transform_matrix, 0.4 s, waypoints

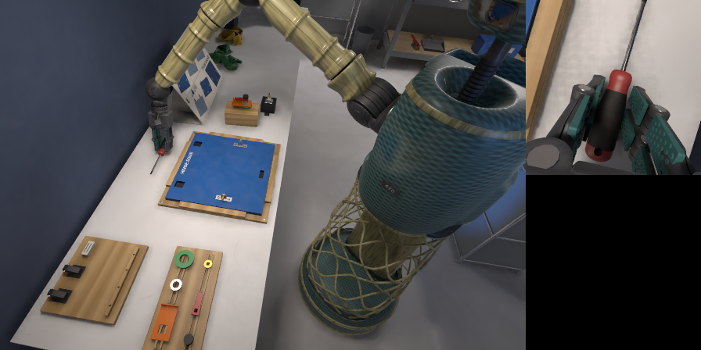R 625 -764 29, 22 22 -95, 71 -70 0, 32. Base. Camera 828 136 873, -41 -49 -77, -81 59 5
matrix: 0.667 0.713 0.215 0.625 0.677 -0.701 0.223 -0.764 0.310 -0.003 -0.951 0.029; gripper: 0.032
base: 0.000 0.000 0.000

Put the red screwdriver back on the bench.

matrix: 0.667 0.713 0.215 0.625 0.676 -0.701 0.226 -0.760 0.312 -0.005 -0.950 0.029; gripper: 0.001
